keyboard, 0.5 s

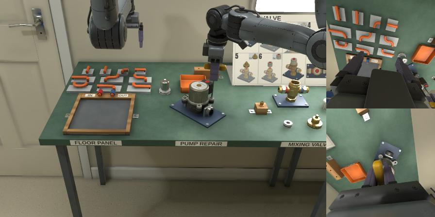R 181 544 1004, 0 100 0, -20 0 -98, 21. L -141 515 1218, 0 100 0, 100 0 -1, 94. Base. Camera 701, 0 56 83, 100 0 0

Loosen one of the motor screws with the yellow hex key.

R> e63 x6
